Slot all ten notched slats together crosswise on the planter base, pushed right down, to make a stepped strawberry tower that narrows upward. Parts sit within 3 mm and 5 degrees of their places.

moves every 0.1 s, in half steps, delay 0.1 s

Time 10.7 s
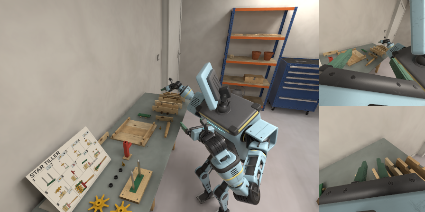C529 R506696696427549548556504583028e603705632 L539631445466507594594503534110e600691383

R591544541494472482500
R590542539494472482500
R577534531497476485500e511482505
R555524522499482488500e504486505
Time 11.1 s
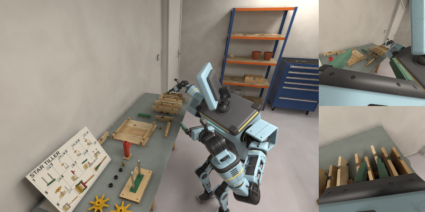C529 R528706706426561528536501593028e609700632 L539631445466507594594503534110e600691383

R530512511500490493500e501490504
R511504505
hold
hold
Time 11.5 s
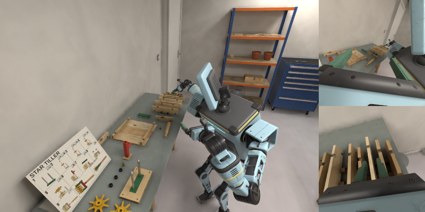C529 R532708707426563524532500595028e609699632 L539631445466507594594503534110e600691383

R493516497499498498500
R486532495
R484546494
R486556495499498498500
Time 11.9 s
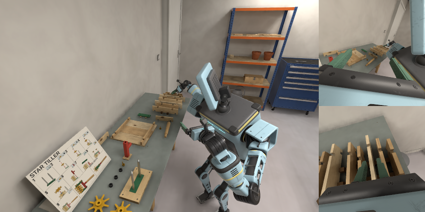C529 R530712707427564523531500595028e608702632 L539631445466507594594503534110e600691383

R493550497
R497536500
R500518500
hold
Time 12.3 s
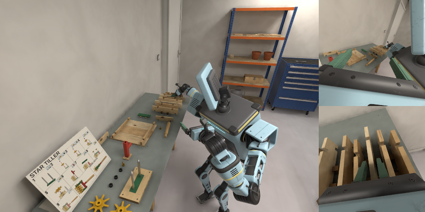C529 R528722706427564522530501595028e607705630 L539631445466507594594503534110e600691383

hold
R500500500500500500472
hold
hold
hold
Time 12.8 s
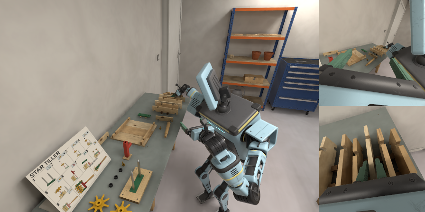C529 R528722706427564522530501595013e607705630 L539631445466507594594503534110e600691383

hold
hold
R500490500
R500472500e498492504
R498444497e501478509
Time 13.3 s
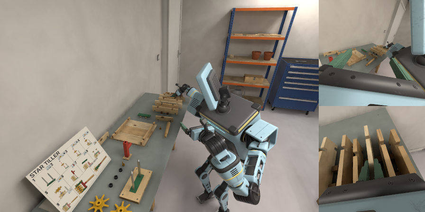C529 R528719706427564522530501595013e607704631 L539631445466507594594503534110e600691383

R497416492e504460516
R486412473e507468510
R468432442
R453458421
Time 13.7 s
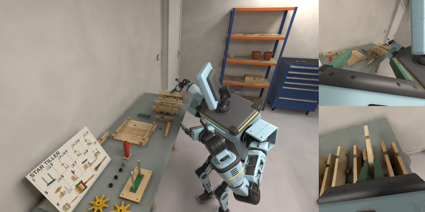C529 R525703700427564523530501595013e609698633 L539631445466507594594503534110e600691383

R448478411
R449492409
R448498407e500518493
R448500407
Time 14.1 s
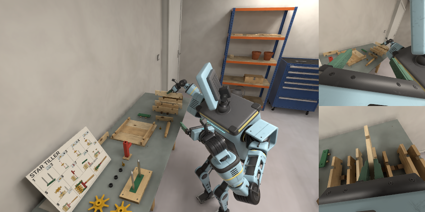C529 R512700677427564523531500595013e611700631 L539631445466507594594503534110e600691383

R448500407500500500500
R448500407
R448500407
R448500407
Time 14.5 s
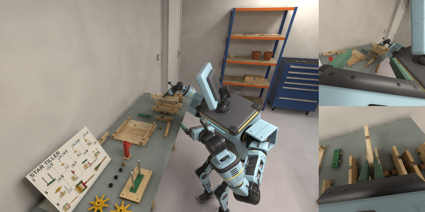C529 R502700659427564524531500595013e608701632 L539631445466507594594503534110e600691383

R448500407
R447500405498500501500
R447500405
R448500407
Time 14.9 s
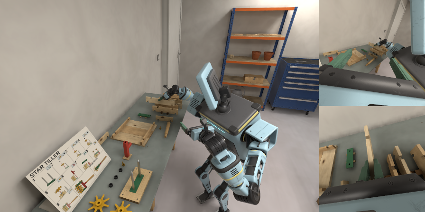C529 R489700636427564524531501595013e597700635 L539631445466507594594503534110e600691383

R448500407
R448500407
R448500407
R448500407
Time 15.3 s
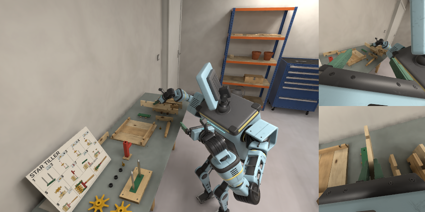C529 R479700618427564524531501595013e580696639 L539631445466507594594503534110e600691383

R448500407
R449500406
R449500406
R448500407
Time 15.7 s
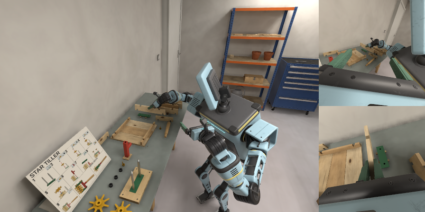C529 R467700597427564524532500595013e558687638 L539631445466507594594503534110e600691383

R447500405
R448500404
R449500406
R449500406
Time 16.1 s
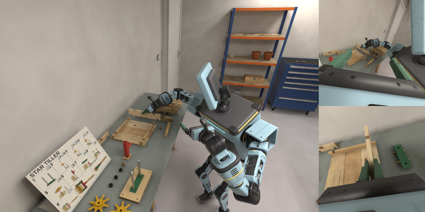C529 R455700577427564525532500595013e535671629 L539631445466507594594503534110e600691383

R449500406e411438428
R449500406500500500500
R451502405
R449500406
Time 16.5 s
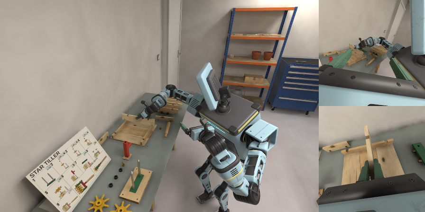C529 R444700556427564525532500595013e517658611 L539631445466507594594503534110e600691383

R449502406
R451510407e448482404
R452518409e454494402
R460528428e466502419
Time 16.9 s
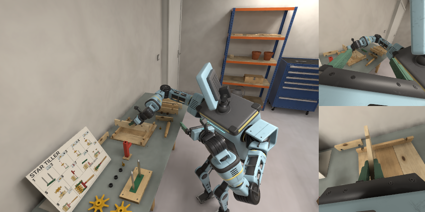C529 R432702536427564526533499594013e505653590 L539631445466507594594503534110e600691383

R476532456e480508448
R489526481498500501500e490512475
hold
hold
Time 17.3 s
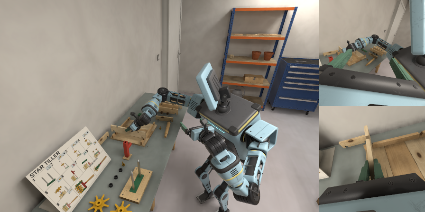C529 R429708530427564525533500594013e502655582 L539631445466507594594503534110e600691383

hold
R500500500
R501504502
R501512504
R502520506502500499500
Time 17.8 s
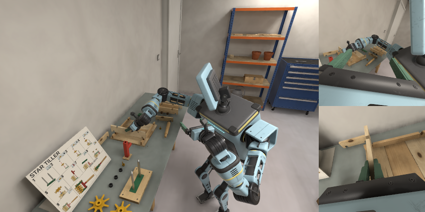C529 R429708530427564525533500594013e502656583 L539631445466507594594503534110e600691383

R502524503
R500524500
R500526500
R500528500
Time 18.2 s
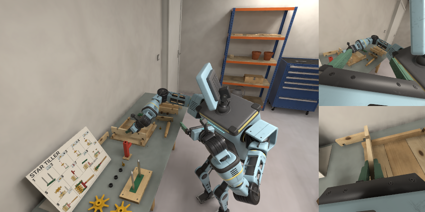C529 R429713531427564526533499594013e502657582 L539631445466507594594503534110e600691383

R500526500
R500522500
R502516499
R502510499
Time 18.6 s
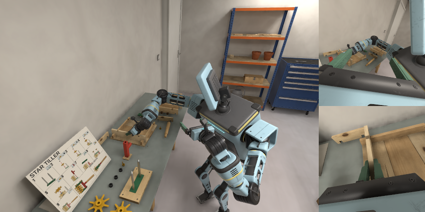C529 R429719531427564526533499594013e501659581 L539631445466507594594503534110e600691383

hold
hold
R500506500500500500522
hold
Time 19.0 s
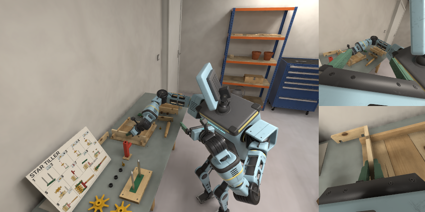C529 R429719531427564526533499594013e501659581 L539631445466507594594503534110e600691383

hold
hold
R500496500
R500478500
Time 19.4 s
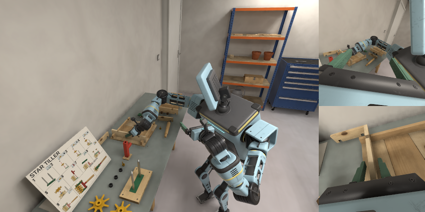C529 R429720531427564526533499594035e501659581 L539631445466507594594503534110e600691383

R501456502
R504426505e510478520
R509408516
R526422543
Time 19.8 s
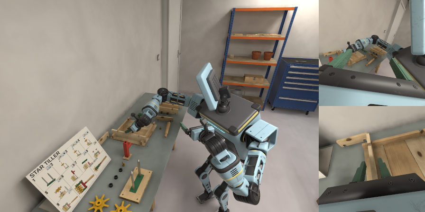C529 R430705532427564526533500594035e503654585 L539631445466507594594503534110e600691383

R544450572
R554474589
R558490594
R559500596
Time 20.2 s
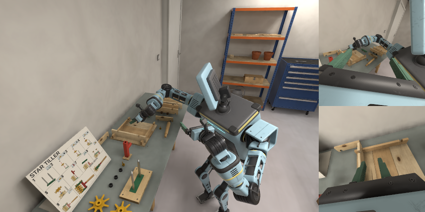C529 R441698550427564525533500595035e513655605 L539631445466507594594503534110e600691383

R559504596
R557506597
R557506597500500497497
R559506596
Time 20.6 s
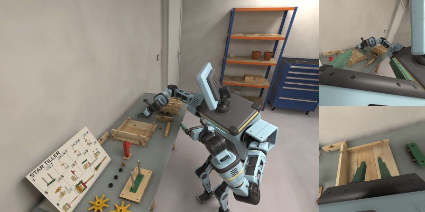C529 R454699570428565525532500595032e529667625 L539631445466507594594503534110e600691383

R558506594500500500500e598576565
R559506596
R559504596
R558502594500500500500
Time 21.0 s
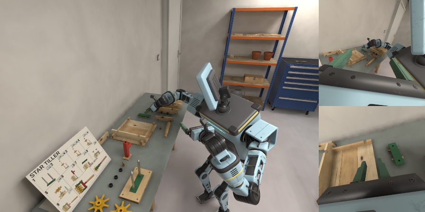C529 R469700593428565524531500595032e552684637 L539631445466507594594503534110e600691383

R558504594
R559506593e615556506
R559506593e612544498
R558504594
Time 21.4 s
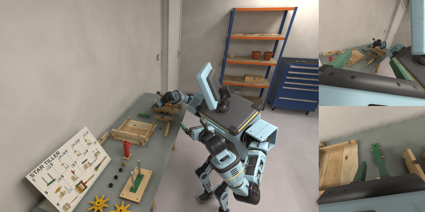C529 R481701611428565524531500595032e578697638 L539631445466507594594503534110e600691383

R559504596499500498497
R559504593500500497497
R559504593
R558504594500500500500e581510476
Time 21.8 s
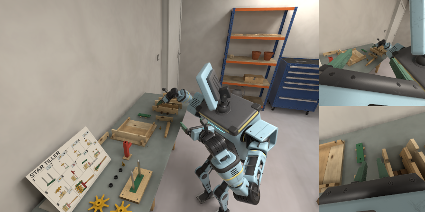C529 R494702632428566523531500595029e598704634 L539631445466507594594503534110e600691383

R558504594e571506476
R561506594
R559510593
R557518590
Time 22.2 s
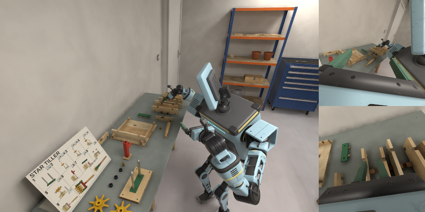C529 R507703652428566523531501595029e612705628 L539631445466507594594503534110e600691383

R554526585
R539532561
R521534532
R507524513500500497500
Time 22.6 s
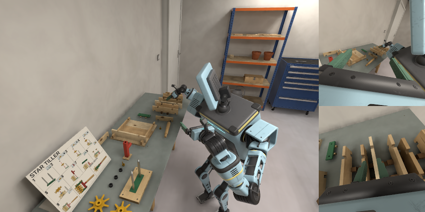C529 R516710666428566522530501595029e618708624 L539631445466507594594503534110e600691383

hold
R500500500500500500500
hold
R500502500
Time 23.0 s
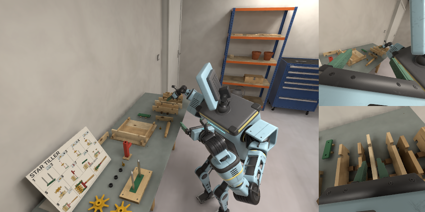C529 R516711666428566522530501595029e618708624 L539631445466507594594503534110e600691383

R500512497
R500524497
R500536497
R500542500
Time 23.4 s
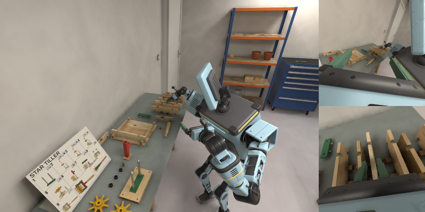C529 R516717666428566522530501595029e618710622 L539631445466507594594503534110e600691383

R500538500
R500528500
R500514500
hold
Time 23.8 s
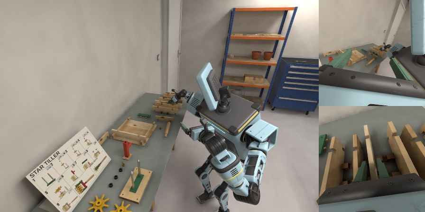C529 R516722666428566522530501595029e619713620 L539631445466507594594503534110e600691383

hold
R500500500500500500471
hold
hold
hold
